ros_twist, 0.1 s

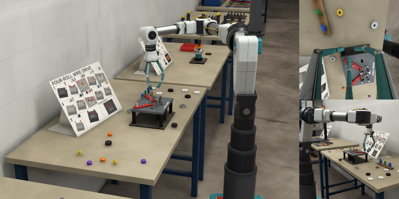R 473 -330 135, -7 6 -100, -64 76 9, 39, tips 0 -26 200, 23 13 199, -22 13 200. Base. Camera 264 1995 927, 9 -93 -35, -100 -10 -1

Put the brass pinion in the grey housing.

twist: {linear: {x: -0.029, y: -0.197, z: -0.112}, angular: {x: -0.07, y: -0.11, z: 0.13}}
gripper: {position: 0.037}
thumb: {thumb_x: 0.000, thumb_y: -0.018, thumb_z: 0.010}
index: {index_x: -0.007, index_y: -0.007, index_z: 0.010}
middle: {middle_x: 0.008, middle_y: 0.009, middle_z: 0.010}
cmd_vel: {linear: {x: 0.000, y: 0.000}, angular: {z: 0.00}}
